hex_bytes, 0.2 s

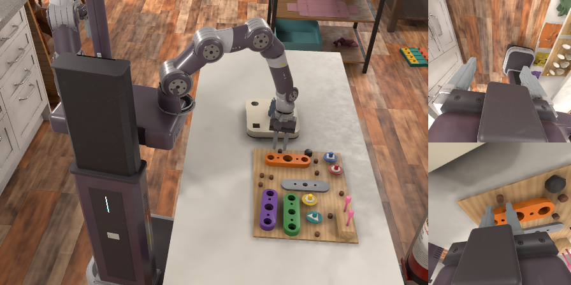R 269 1170 1374, -3 98 -17, 98 0 -20, 27. L -565 932 1822, 0 100 0, 98 0 -22, 94. Base. Camera 1219, 1 64 76, 100 -1 0

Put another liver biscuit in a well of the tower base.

84A8258A6800800800B65806808800800800800000800800800
